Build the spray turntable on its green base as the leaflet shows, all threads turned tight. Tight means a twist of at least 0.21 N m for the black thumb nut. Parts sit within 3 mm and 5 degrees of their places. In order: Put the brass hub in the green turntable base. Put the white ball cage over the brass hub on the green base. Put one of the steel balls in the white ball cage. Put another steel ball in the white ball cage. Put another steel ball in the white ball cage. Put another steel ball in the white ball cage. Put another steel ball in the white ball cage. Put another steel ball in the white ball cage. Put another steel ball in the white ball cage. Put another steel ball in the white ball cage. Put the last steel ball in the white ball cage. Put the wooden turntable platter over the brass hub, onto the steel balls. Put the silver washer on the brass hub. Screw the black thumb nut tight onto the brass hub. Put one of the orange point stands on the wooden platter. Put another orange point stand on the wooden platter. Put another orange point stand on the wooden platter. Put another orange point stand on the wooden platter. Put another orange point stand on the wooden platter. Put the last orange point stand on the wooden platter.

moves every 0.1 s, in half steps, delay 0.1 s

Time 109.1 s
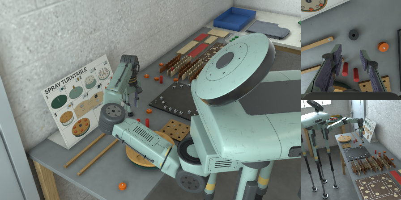C534 R472728577501600499579500562040e464680490

R492546515
R496528503
hold
hold
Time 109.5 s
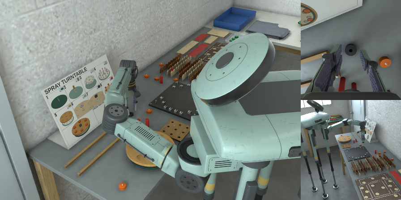C534 R470735581500600500579500561040e464683491

hold
R500512500
R500524500
R500526502
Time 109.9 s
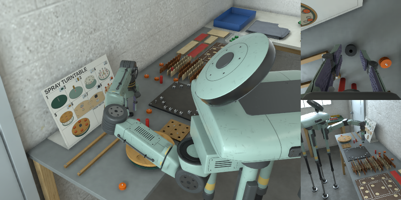C534 R470737581500600500579500561040e463685491

R500518502
R502510500
hold
hold
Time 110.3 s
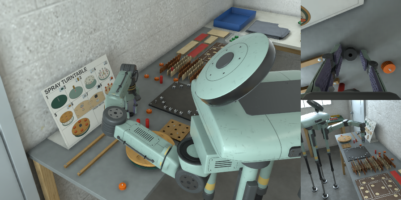C534 R470740581500600500579500561040e463686491

R498500500500500500460
hold
R500500500
hold
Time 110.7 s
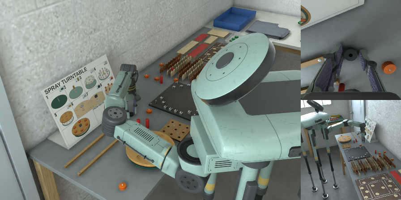C534 R470740581500600500579500562030e463686491

hold
hold
hold
hold
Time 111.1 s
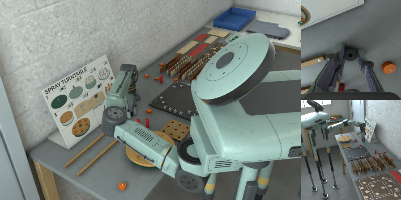C534 R470740581500600500579500561028e463686491

R500474500e506480503
R501444496500498500500
R506422485500492500500
R510418467500484500500
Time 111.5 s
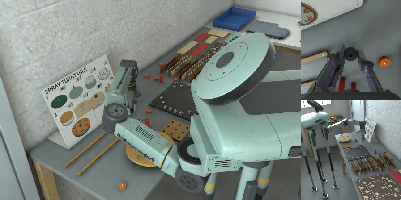C534 R471728579500600500576500565028e464681490

R519432448500474500500e490456454
R525458433498468500500e486458442
R528476427498464498500
R528484425498462498500
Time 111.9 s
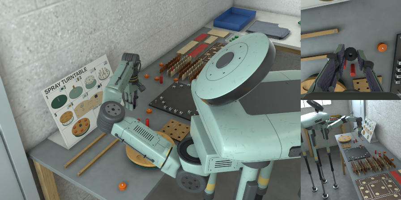C534 R475720566499600501561500579028e461672478

R528486425498464498500
R528488425498464498500e484490439
R528486425498464498500e484500441
R528486427498464500500e488496442
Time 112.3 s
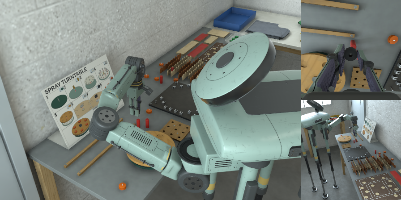C534 R482717550500600501538500593028e457670464

R528486427498462500500e494486439
R528486427498464498500e494496443
R528488427498464498500e489512446
R526488427498464500500
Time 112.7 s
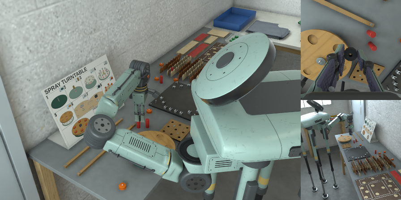C534 R488714534500600500511500599028e455669451

R528486425498464500500
R530486425500462498500
R528488429500464498500
R525490431498466498500e506498442
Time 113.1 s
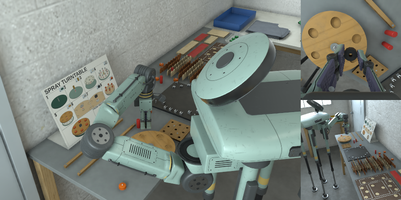C534 R494711518499600501484499599028e457665436

R519496446498474498500e495520465
R515504464498480498500e495520477
R509510481e498510488
R503510492e499504496
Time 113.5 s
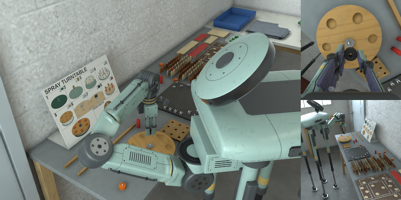C534 R497711509500600500469500595028e457668430

R500506500e498502500
Re500502500
hold
hold
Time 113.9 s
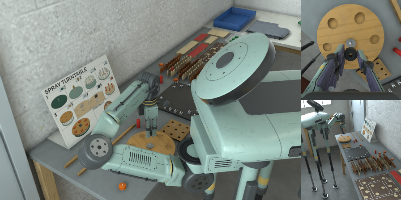C534 R497712509500600500469500595028e456669430

R500522500
R500544500
R500554500
R500552498
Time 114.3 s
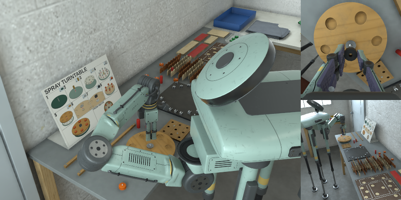C534 R497720509500600500469500595028e455672430

R500538500
R500522500
R500514500
R500512500
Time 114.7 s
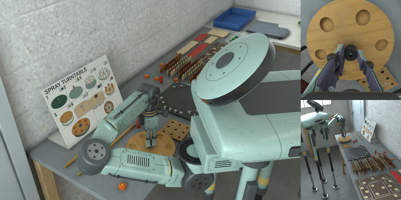C534 R497726509500600500469500595028e454674430

R500512500
R500512500
hold
hold
